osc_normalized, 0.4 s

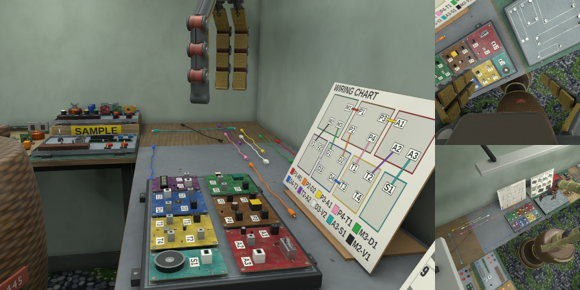R 501 70 1103, 0 0 -100, 0 -100 0, 132. Base. Camera 621 -367 1160, -25 93 -26, 96 27 1

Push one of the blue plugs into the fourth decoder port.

[-0.007, 0.005, -0.001, 0.003, 0.002, 0.000, -1.00, -0.080, 0.302, 0.000]
